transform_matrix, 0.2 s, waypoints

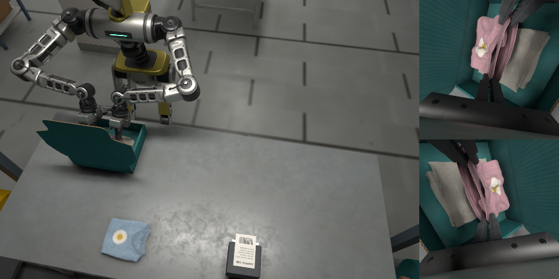R 459 -83 94, 51 7 -86, 86 -9 50, 5. L 463 31 94, 50 -11 -86, -86 -2 -51, 6. Base. Camera 1109 530 1207, -53 -7 -84, -14 99 0
right matrix: 0.046 0.859 0.510 0.459 0.993 -0.095 0.070 -0.083 0.109 0.504 -0.857 0.094; gripper: 0.005
left matrix: -0.042 -0.863 0.504 0.463 -0.994 -0.016 -0.111 0.031 0.104 -0.505 -0.857 0.094; gripper: 0.006
base: 0.000 0.000 0.000

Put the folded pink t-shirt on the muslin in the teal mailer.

right matrix: 0.042 0.882 0.469 0.448 0.993 -0.087 0.075 -0.083 0.107 0.463 -0.880 0.080; gripper: 0.000
left matrix: -0.045 -0.889 0.455 0.451 -0.994 -0.007 -0.111 0.032 0.102 -0.457 -0.883 0.080
